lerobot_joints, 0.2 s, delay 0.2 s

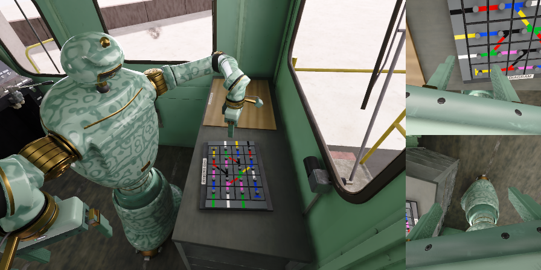R joints 152 74 -106 122 -115 141 -144, 363 -340 250, 0 1 -100, -64 -77 -1, 110. L joints 111 52 -86 111 140 -120 108, 477 238 137, 1 -1 -100, 12 -99 1, 60. Torso joints 238. Base. Camera 667 -315 662, -38 62 -69, 88 48 -5
{"right_j1.pos": 152.1, "right_j2.pos": 73.8, "right_j3.pos": -105.9, "right_j4.pos": 121.6, "right_j5.pos": -115.0, "right_j6.pos": 141.0, "right_j7.pos": -143.7, "right_grip.pos": 100, "left_j1.pos": 111.2, "left_j2.pos": 52.5, "left_j3.pos": -86.2, "left_j4.pos": 111.4, "left_j5.pos": 139.9, "left_j6.pos": -120.3, "left_j7.pos": 108.0, "left_grip.pos": 54, "t1.pos": 238.4, "forward.pos": 0.0, "left.pos": 0.0, "turn_left.pos": 0.0}

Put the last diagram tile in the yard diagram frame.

{"right_j1.pos": 152.1, "right_j2.pos": 73.8, "right_j3.pos": -105.9, "right_j4.pos": 121.6, "right_j5.pos": -115.0, "right_j6.pos": 141.0, "right_j7.pos": -143.7, "right_grip.pos": 100, "left_j1.pos": 116.0, "left_j2.pos": 56.0, "left_j3.pos": -87.5, "left_j4.pos": 119.6, "left_j5.pos": 145.1, "left_j6.pos": -121.0, "left_j7.pos": 113.4, "left_grip.pos": 54, "t1.pos": 238.4, "forward.pos": 0.0, "left.pos": 0.1, "turn_left.pos": 0.0}
